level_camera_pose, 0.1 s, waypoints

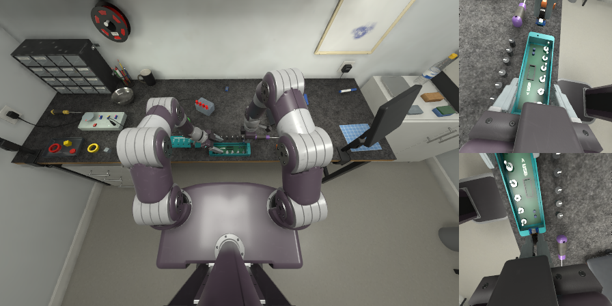R 102 743 442, -1 100 1, -1 -1 100, 11. L -53 789 429, 68 73 2, 1 1 -100, 68. Base. Head 0 64. Camera 855, 0 90 43, 100 0 0
R526686360499600501499499600011 L487697357568573502501501400068 B500500500 E500500

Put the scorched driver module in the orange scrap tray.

R538686360499600500499500600000 L487697357567574501501501400068
